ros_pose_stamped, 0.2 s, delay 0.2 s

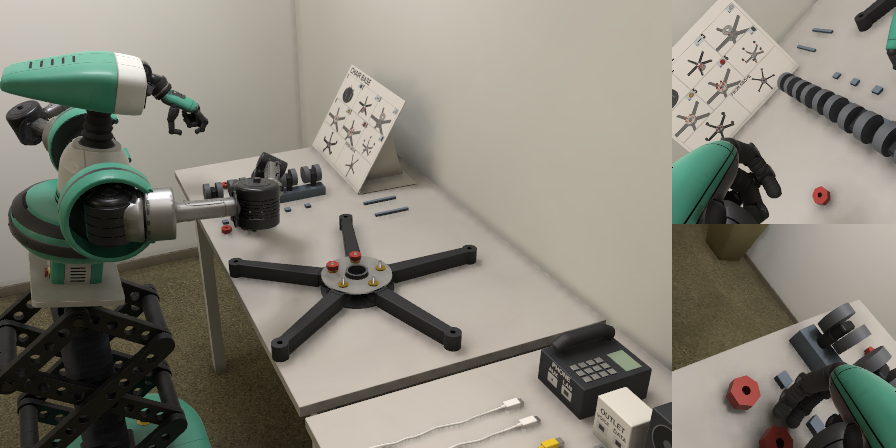R 430 169 18, 0 1 -100, -42 91 1, 45, tips 15 17 124, 24 77 125, 7 77 125, -10 40 66, -21 39 60. L 356 462 182, 1 1 -100, -97 26 -1, 21, tips 17 -22 107, 17 -72 108, 7 -44 75, -9 -40 66, -22 -39 60. Base. Camera 16 -1617 954, 31 83 -46, 93 -37 -3
right_pose: {position: {x: 0.4303, y: 0.1687, z: 0.0176}, orientation: {x: 0.215, y: -0.977, z: -0.006, w: 0.000}}
right_gripper: {position: 0.0448}
right_thumb: {thumb_x: 0.0148, thumb_y: 0.0169, thumb_z: 0.1243}
right_index: {index_x: 0.0237, index_y: 0.0769, index_z: 0.1254}
right_middle: {middle_x: 0.0065, middle_y: 0.0767, middle_z: 0.1252}
right_ring: {ring_x: -0.0099, ring_y: 0.0403, ring_z: 0.0662}
right_little: {little_x: -0.0215, little_y: 0.0394, little_z: 0.0597}
left_pose: {position: {x: 0.3562, y: 0.4624, z: 0.1819}, orientation: {x: -0.610, y: 0.793, z: 0.000, w: 0.008}}
left_gripper: {position: 0.0210}
left_thumb: {thumb_x: 0.0170, thumb_y: -0.0218, thumb_z: 0.1068}
left_index: {index_x: 0.0169, index_y: -0.0716, index_z: 0.1079}
left_middle: {middle_x: 0.0066, middle_y: -0.0440, middle_z: 0.0748}
left_ring: {ring_x: -0.0095, ring_y: -0.0403, ring_z: 0.0657}
left_little: {little_x: -0.0216, little_y: -0.0391, little_z: 0.0598}
base: {forward: 0.0000, left: 0.0000, turn_left: 0.000}

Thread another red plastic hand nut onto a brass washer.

right_pose: {position: {x: 0.4306, y: 0.1684, z: 0.0180}, orientation: {x: 0.215, y: -0.977, z: -0.006, w: 0.000}}
right_gripper: {position: 0.0334}
right_thumb: {thumb_x: 0.0149, thumb_y: 0.0229, thumb_z: 0.1243}
right_index: {index_x: 0.0237, index_y: 0.0707, index_z: 0.1255}
right_middle: {middle_x: 0.0065, middle_y: 0.0705, middle_z: 0.1253}
right_little: {little_x: -0.0208, little_y: 0.0394, little_z: 0.0591}
left_pose: {position: {x: 0.3561, y: 0.4621, z: 0.1823}, orientation: {x: -0.610, y: 0.793, z: -0.001, w: 0.008}}
left_thumb: {thumb_x: 0.0165, thumb_y: -0.0224, thumb_z: 0.1072}
left_index: {index_x: 0.0167, index_y: -0.0710, index_z: 0.1077}
left_middle: {middle_x: 0.0060, middle_y: -0.0437, middle_z: 0.0745}
left_ring: {ring_x: -0.0095, ring_y: -0.0396, ring_z: 0.0654}
left_little: {little_x: -0.0213, little_y: -0.0392, little_z: 0.0592}
base: {forward: -0.0002, left: -0.0001, turn_left: 0.000}
